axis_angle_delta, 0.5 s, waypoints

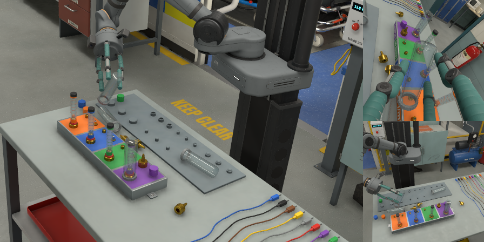R 580 -4 180, 31 87 -39, 31 29 90, 53. Base. Camera 1232 1496 990, -46 -74 -50, -87 48 9

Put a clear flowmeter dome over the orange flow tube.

position: 12.2 -1.7 8.4; rotation: 0.93 0.32 -0.17 26.9; gripper: 4.7
base: 0.0 0.0 0.0
